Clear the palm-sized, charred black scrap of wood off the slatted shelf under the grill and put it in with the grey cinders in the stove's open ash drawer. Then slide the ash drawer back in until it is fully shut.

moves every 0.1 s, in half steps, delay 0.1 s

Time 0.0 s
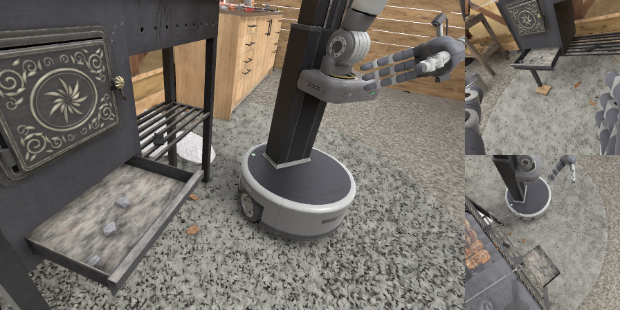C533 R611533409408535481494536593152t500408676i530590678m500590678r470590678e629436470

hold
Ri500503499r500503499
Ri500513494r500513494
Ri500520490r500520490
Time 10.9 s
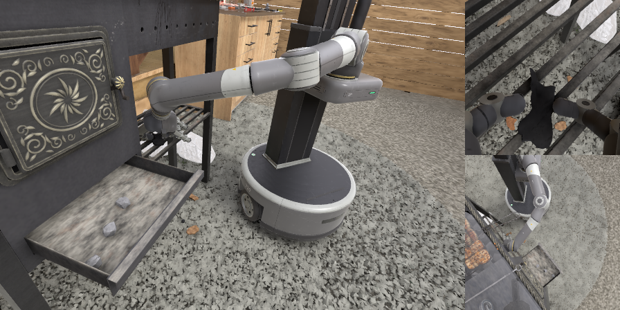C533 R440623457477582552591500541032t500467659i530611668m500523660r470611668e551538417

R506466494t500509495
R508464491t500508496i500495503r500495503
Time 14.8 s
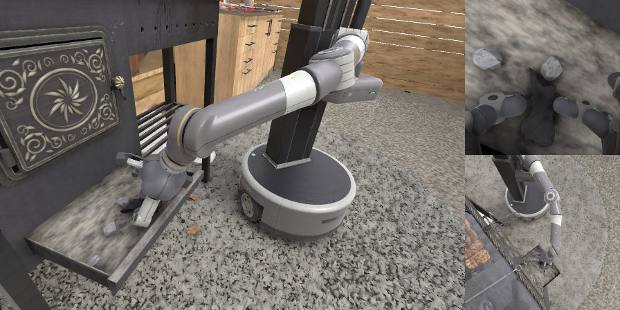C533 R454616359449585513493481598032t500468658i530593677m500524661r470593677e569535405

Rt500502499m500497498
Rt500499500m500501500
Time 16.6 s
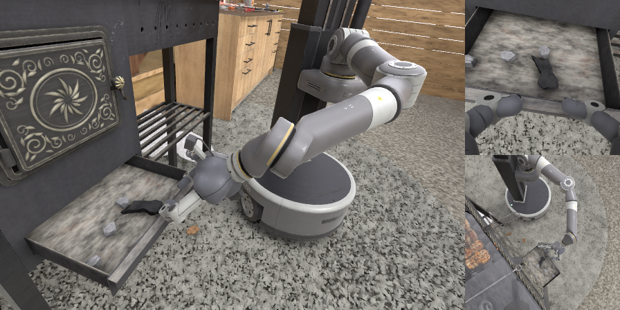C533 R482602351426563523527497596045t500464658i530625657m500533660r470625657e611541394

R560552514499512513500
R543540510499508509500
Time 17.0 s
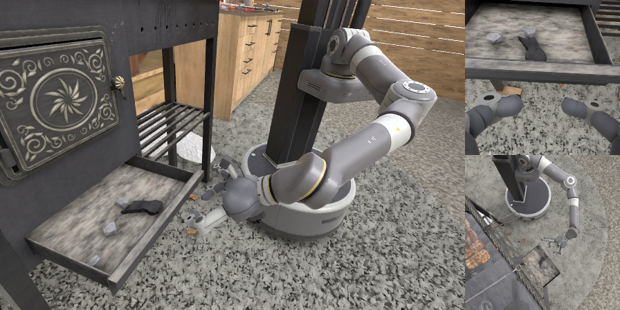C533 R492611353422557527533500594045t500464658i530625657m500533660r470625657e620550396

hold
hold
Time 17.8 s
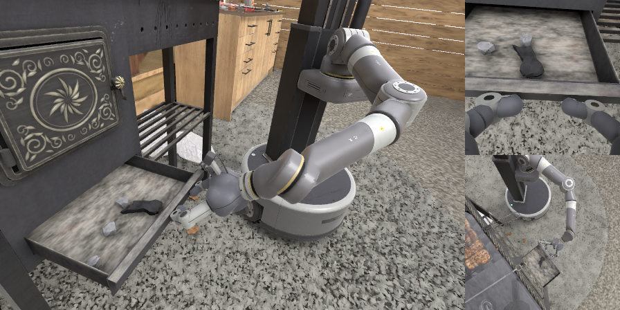C533 R481611358423558527533500594045t500465657i530625657m500534659r470625657e612550396

R413498533
R408498535t500499502
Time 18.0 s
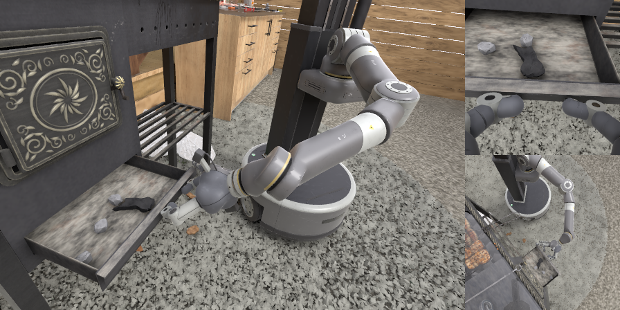C533 R472611361423558528533500594045t500465657i530625657m500534659r470625657e605550396

R407498536t500498502m500499502
R410498536
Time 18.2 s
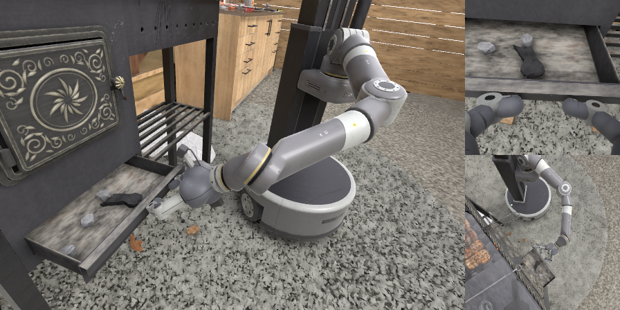C533 R463611364423558528533500594045t500465657i530625657m500534659r470625657e598550397

R416498533
R423500530t500498502
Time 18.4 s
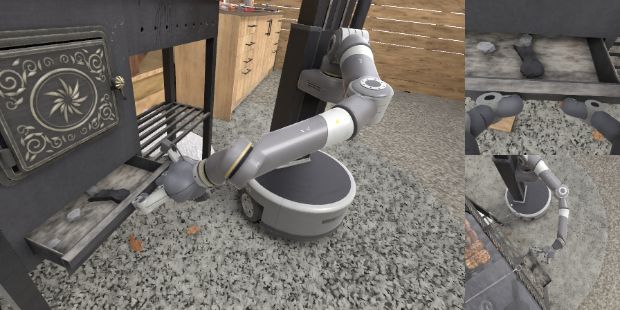C533 R455611367423558528533500594045t500465657i530625657m500533660r470625657e590550399

R435500526
R444500522m500500502
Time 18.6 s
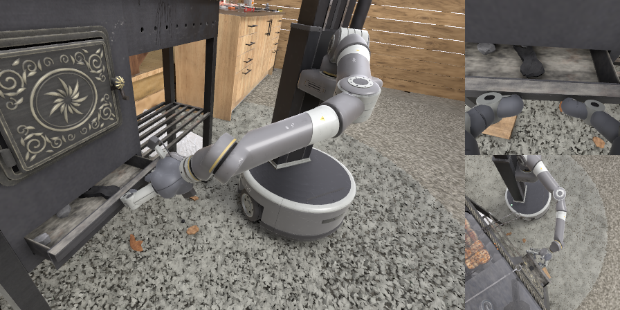C533 R448611370423558528533500594045t500465657i530625657m500533660r470625657e584551401

R451500519
R457500516
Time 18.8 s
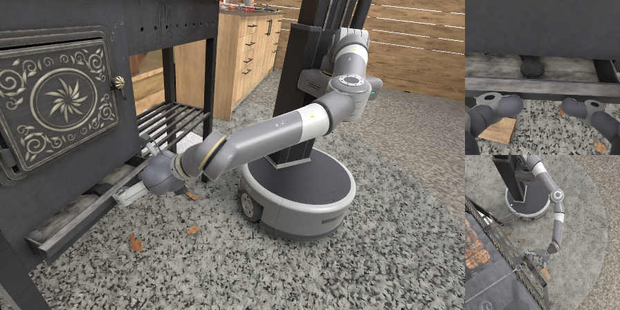C533 R444611371423557528533500594045t500465657i530625657m500533660r470625657e580551402

R466500514m500501502
R472500511
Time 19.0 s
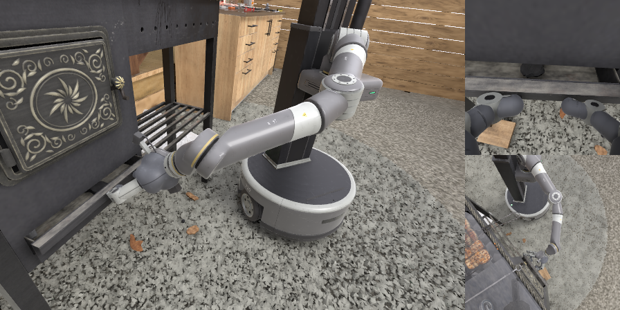C533 R441611372423557528533500594045t500465658i530625657m500533660r470625657e577551404

R475500510t500497502
R475500510
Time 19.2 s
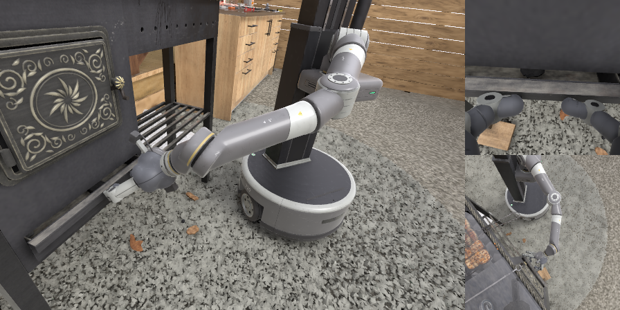C533 R439611373423557528533500594045t500465658i530625657m500533660r470625657e575551404

R475500510
R475500510
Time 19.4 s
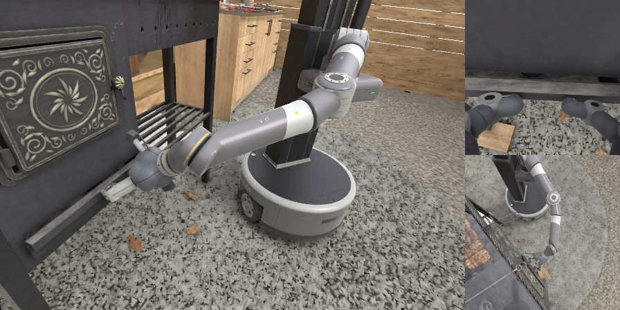C533 R437611373423557528533500594045t500465658i530625657m500533660r470625657e573551405

R478500510
R480500509
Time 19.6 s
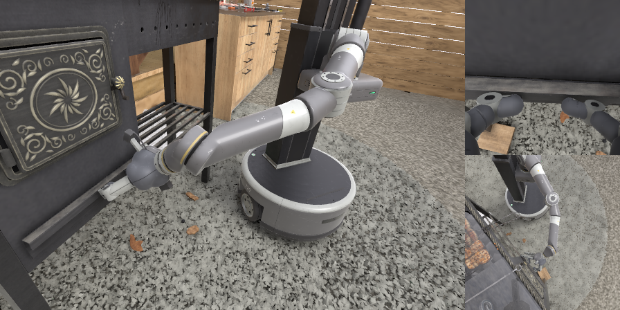C533 R436611374423558527533500594045t500465658i530625657m500533660r470625657e571551406

hold
Rt500496502
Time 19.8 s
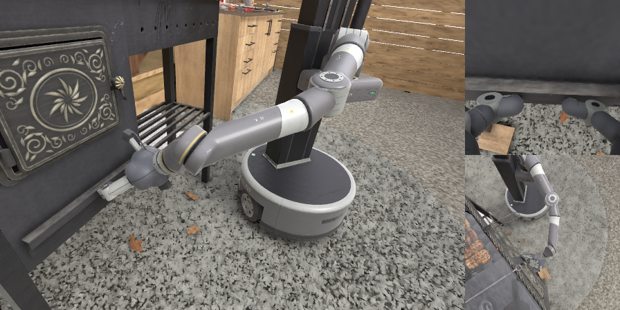C533 R436611374423557527533500594045t500465658i530625657m500534660r470625657e571551406

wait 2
R514494497t500491509m500510513
R544488490t500480519m500519521
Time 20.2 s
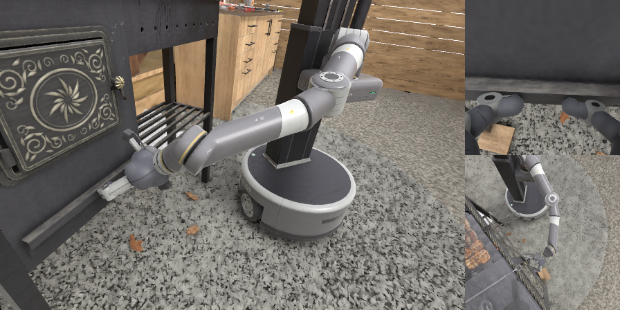C533 R436611374423557527533500594045t500464658i530625657m500533661r470625657e573551405

R571480480498498496500t500471517m500531518
R583470476498496492500t500474509m500524506
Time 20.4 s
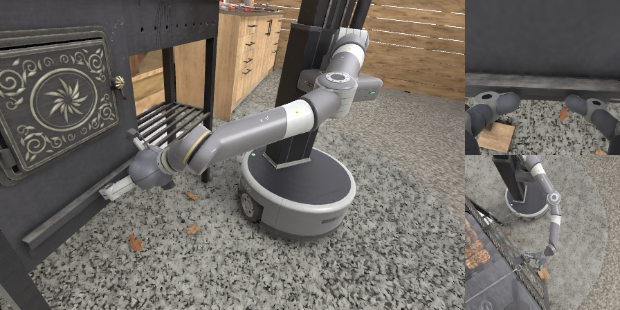C533 R441609373423558527533500594075t500451671i530625657m500550677r470625657e581549401

R586458478497494489500t500476502m500521499
R583452483497492486500t500478498m500520497
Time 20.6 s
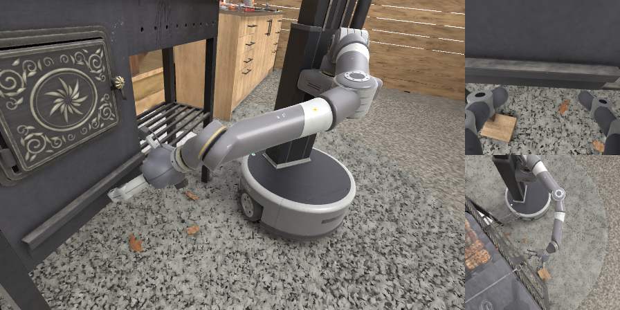C533 R451606370424561525531500595109t500433678i530625657m500566680r470625657e592543397

R575452490496492483500t500480499m500522498
R561456496496492483500t500485500
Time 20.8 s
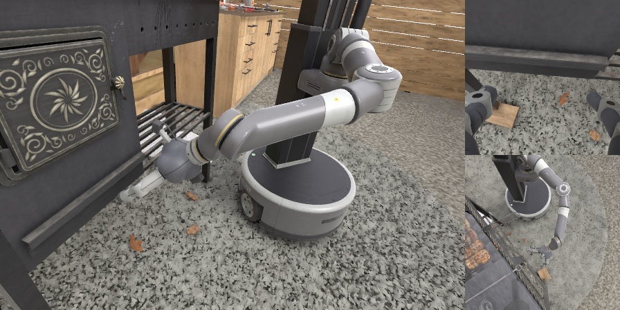C533 R460600368427565521527500596135t500420677i530625657m500579679r470625657e600535395

R548464499497494486500t500493500
R533472499497496489500t500495499
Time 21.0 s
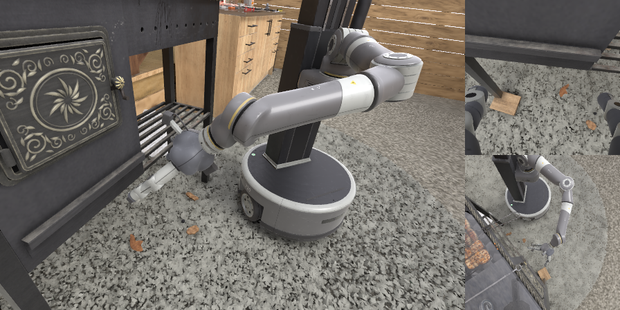C533 R466596368430569517524501597152t500410677i530625657m500590678r470625657e605528394

R517486499t500497499
Rt500498499
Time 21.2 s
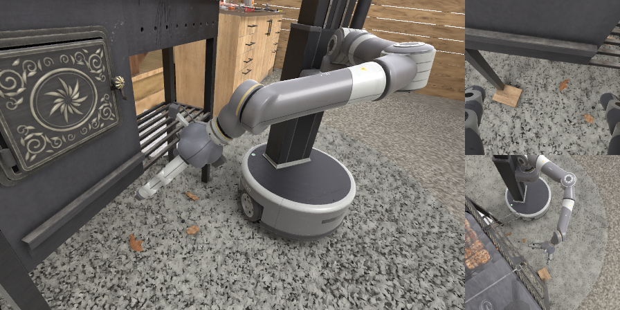C533 R469593368432572515523501597152t500408676i530625657m500590678r470625657e606525394

R500500500
hold
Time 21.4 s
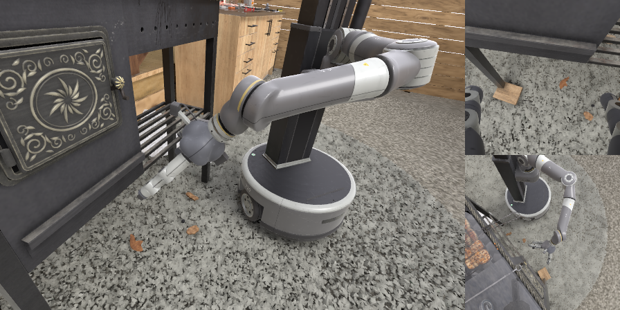C533 R470593368432572516523501597152t500408676i530625657m500590678r470625657e606525394

hold
hold
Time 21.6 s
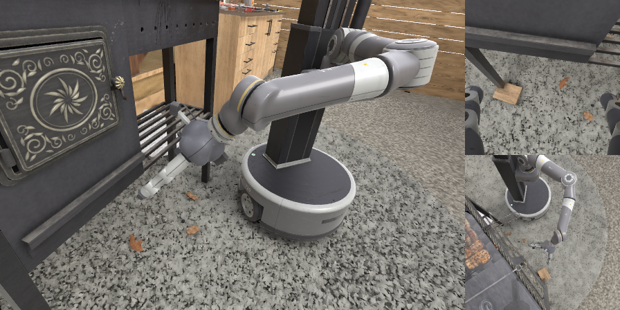C533 R470593368432572516523500597152t500407676i530625657m500590678r470625657e606525394

hold
hold
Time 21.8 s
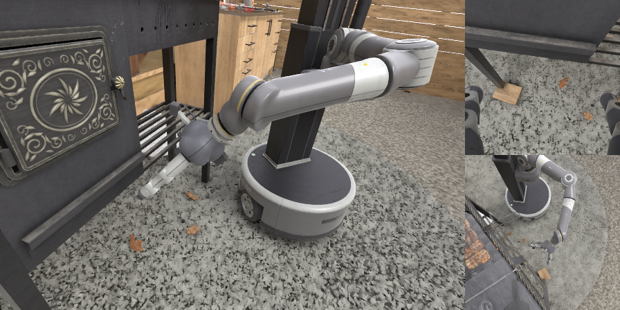C533 R469593368432572516523500597152t500407676i530625657m500590678r470625657e606525394

hold
hold
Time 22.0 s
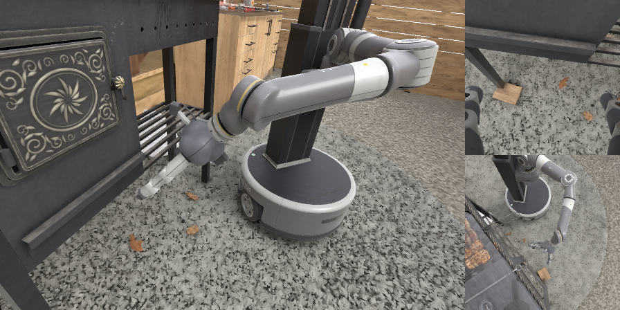C533 R469593368432572516523500597152t500407676i530625657m500590678r470625657e606525394

hold
hold
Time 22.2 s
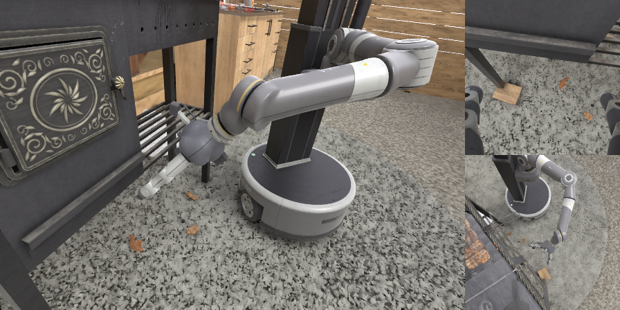C533 R469593368432572516523500597152t500407676i530625657m500590678r470625657e606525394

done
